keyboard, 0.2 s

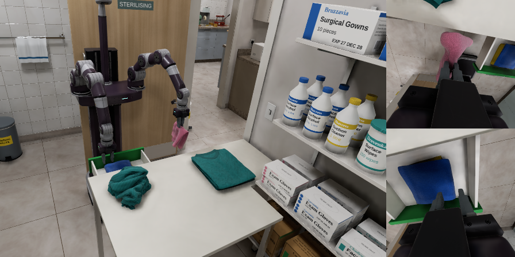R -417 1006 1321, -1 100 1, -86 0 -51, 38. L 1 835 1535, 0 100 0, -87 0 -50, 11. Base. Camera 1815, 5 48 87, 99 -10 0

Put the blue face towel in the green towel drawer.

R> d1 f29 w1 L> x10
